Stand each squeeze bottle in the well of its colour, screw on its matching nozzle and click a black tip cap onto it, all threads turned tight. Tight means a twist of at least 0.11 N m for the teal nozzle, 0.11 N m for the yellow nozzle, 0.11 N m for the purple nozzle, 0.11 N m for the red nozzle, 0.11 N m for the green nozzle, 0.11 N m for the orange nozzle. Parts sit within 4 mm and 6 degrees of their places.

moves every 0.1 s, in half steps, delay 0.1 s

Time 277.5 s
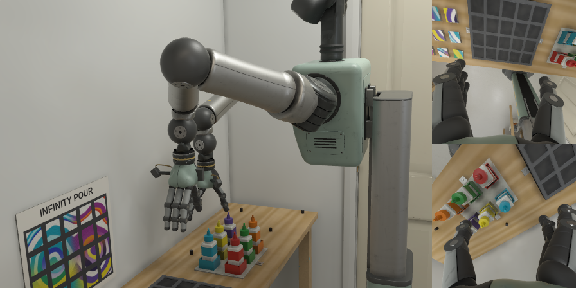C512 R490640642500600500415500448126t500427646i523596634m500573647r477595635e528539699 L479615565500600500538500592126t500576645i523426647m500426647r477426647e488511498

R501496504t500500499m500498500r500506495
R493488517t500506500m500494500e502480499
R484486530t500509500m500491500e502466499
R476508545t500510500m500490500e505488506
R468536557t500510500m500490500e505516509
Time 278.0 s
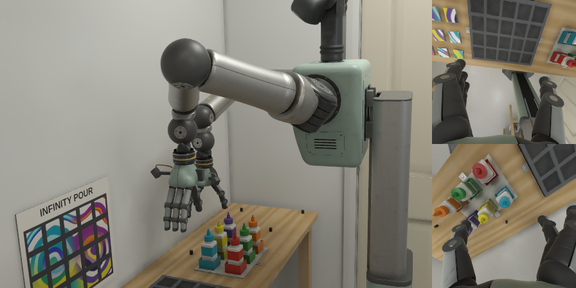C512 R487638647500600500415500448117t500431646i523602629m500566647r477602629e529535699 L479614565500600500538500592126t500576645i523426647m500426647r477426647e488511498

R464566563t500508500m500489500e502546506
R463582561t500507499m500489500e499556498
R468596557501500502500t500506499m500488500
R469596553t500506499m500488500
R474586544t500507500m500488500
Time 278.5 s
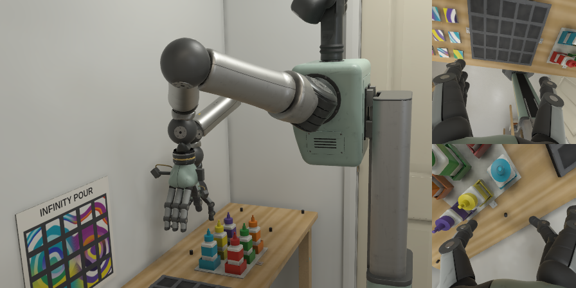C512 R477659663500600500415500448090t500442645i523602629m500550647r477602629e528549698 L479615565500600500538500592126t500576645i523426647m500426647r477426647e488511498

R480578538t500508500m500488500
R487560527t500509500m500488500
R492542518t500509500m500488500
R497520508t500509500m500488500
Rt500509500m500489500
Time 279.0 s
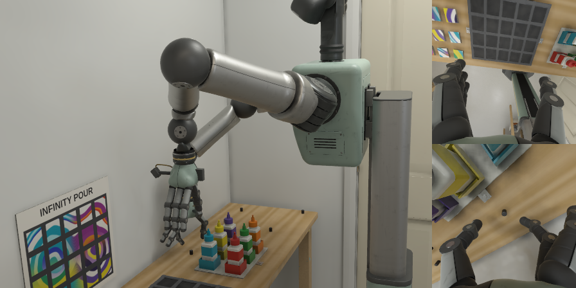C512 R472676671500600500415500448063t500452645i523602629m500533647r477602629e527560694 L479615565500600500538500592126t500576645i523426647m500426647r477426647e488511498

Rt500509500m500495500
Rt500510500m500496500
R503498500500502500500t500511500
Rt500512500
Rt500502500m500498500
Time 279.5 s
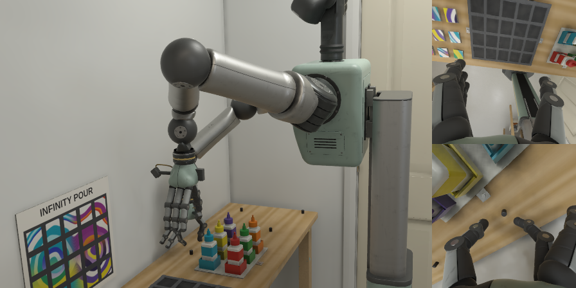C512 R472676671500600500414500449042t500465645i523602629m500524647r477602629e528560694 L479615565500600500538500592126t500576645i523426647m500426647r477426647e488511498

Rt500504499i500499502m500492498r500498502
R504500502t500502500i500501500m500498500r500500501
R501516502t500506500m500496500
R501530502t500505500m500497501
R503532500t500505500m500496500
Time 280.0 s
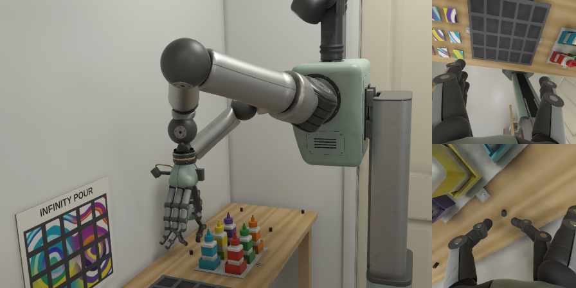C512 R472679671500600500414500449031t500471645i523603629m500520646r477602630e527562692 L479615565500600500538500592126t500576645i523426647m500426647r477426647e488511498

R501526502t500505500m500495500r500501499
R502520499t500505500m500495500
R503514500t500505500m500495500
R503508500t500505500m500495500
Rt500505500m500495500
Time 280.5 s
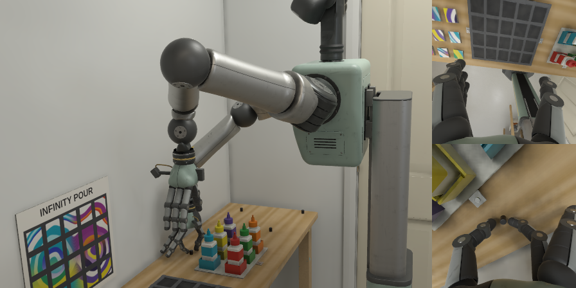C512 R472685671500600500414500449018t500478645i523602630m500513647r477601631e527566690 L479615565500600500538500592126t500576645i523426647m500426647r477426647e488511498

Rt500505500m500495500
Rt500505500m500495500
Rt500501500m500499500
Rt500503498i500499500m500494497r500500499
Ri500497502r500498501
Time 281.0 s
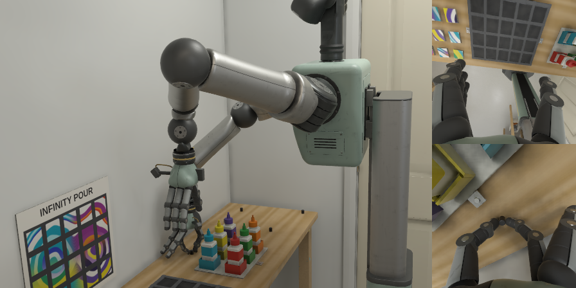C512 R472685671500600500414500449010t500482645i523602630m500510647r477601631e527566690 L479615565500600500538500592126t500576645i523426647m500426647r477426647e488511498

Rt500505498i500497503m500493497r500497502
Rt500505499i500499501m500494498r500499501
Ri500500499r500501499
R504494502i500499500e497492497
R507472499
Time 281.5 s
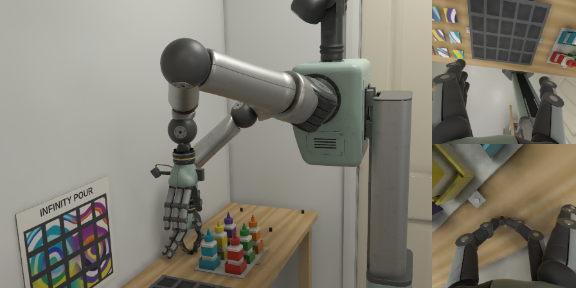C512 R472685671500600500414500449009t500483645i523596635m500509647r477596635e527566690 L479615565500600500538500592126t500576645i523426647m500426647r477426647e488511498

R515448495t500504499i500495503r500498501
R532422491i500496503r500496503
R549404486e521432558
R561394482i500498502r500496502e526430557
R568392478e528432550
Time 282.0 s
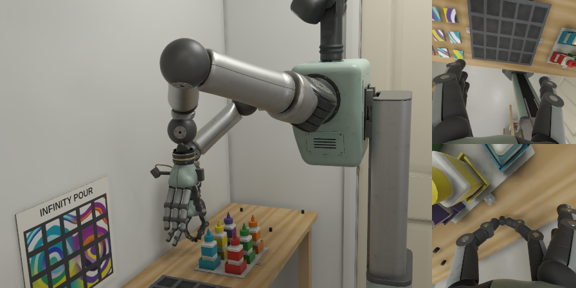C512 R479667668499600500414500449009t500483645i523592637m500509647r477593637e532550703 L479615565500600500538500592126t500576645i523426647m500426647r477426647e488511498

R571402475e528440542
R568418475e523454533
R560452480e517474522
R545478485
R528494492
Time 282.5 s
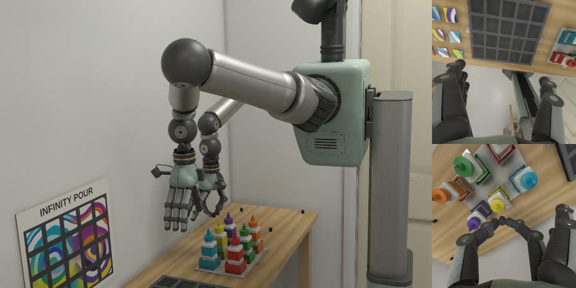C512 R496647662499600500414499449009t500483645i523591638m500509647r477590638e538540712 L479615565500600500538500592126t500576645i523426647m500426647r477426647e488511498

hold
R503500500
hold
hold
hold
